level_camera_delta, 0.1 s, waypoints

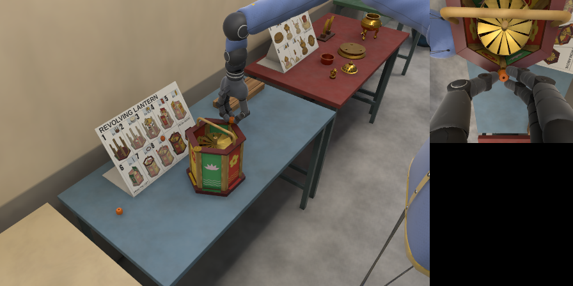R 67 834 1121, -1 100 0, -75 -1 66, 11, tips 0 -16 175, 15 18 177, -15 17 177. Base. Camera 1078, 0 65 76, 100 0 0

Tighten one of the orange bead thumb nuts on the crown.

R501502501500508500489t500518491i500485494m500487495 B500500500
